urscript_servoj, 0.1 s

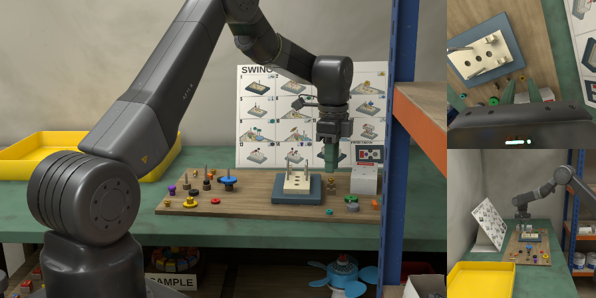R joints -2 59 53 0 68 -101, 721 -43 59, 0 1 -100, 98 21 0, 26. Torso joints 440. Base. Camera -322 -582 467, 73 61 -30, 63 -77 -4
servoj([-0.0311, 1.0284, 0.9239, 0.0063, 1.1902, -1.7558])
rq_move(196)
set_torso([0.440])
set_base([0.000, 0.000, 0.0000])

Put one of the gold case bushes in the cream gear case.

servoj([-0.0315, 1.0340, 0.9239, 0.0058, 1.1848, -1.7542])
